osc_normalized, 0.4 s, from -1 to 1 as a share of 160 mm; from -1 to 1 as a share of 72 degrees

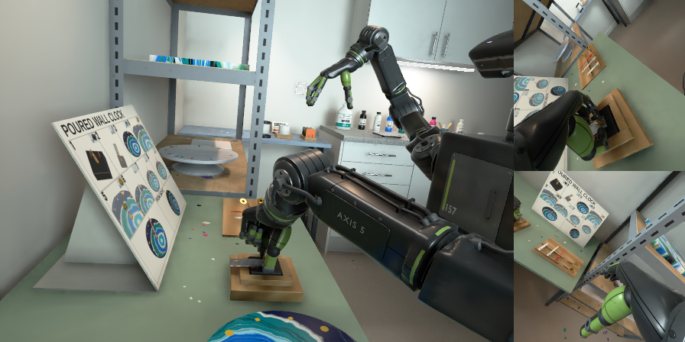R 279 -412 1150, 0 0 -100, 100 0 0, 96, tips 15 -12 123, 21 106 124, 4 106 125, -13 107 122, -28 104 102. L 503 50 874, 18 0 -98, -5 100 -1, 10, tips 17 -28 108, 18 -63 108, 6 -45 63, -10 -43 56, -22 -42 51. Base. Camera 589 604 1181, -11 -97 -24, -99 9 9

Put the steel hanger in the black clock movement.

[0.000, 0.000, 0.000, 0.000, 0.000, 0.000, -1.00, 0.000, 0.000, 0.000, 0.000, 0.000, 0.000, 0.000, 0.000, 0.000, 0.000, 0.000, 0.000, 0.000, 0.000, 0.000, 0.000, 0.000, 0.000, 0.000, 0.000, 0.000, 0.65, -0.002, 0.055, 0.012, -0.011, -0.065, 0.016, 0.000, 0.000, 0.000, 0.000, 0.000, 0.000, 0.000, 0.000, 0.000, 0.000, 0.000, 0.000]
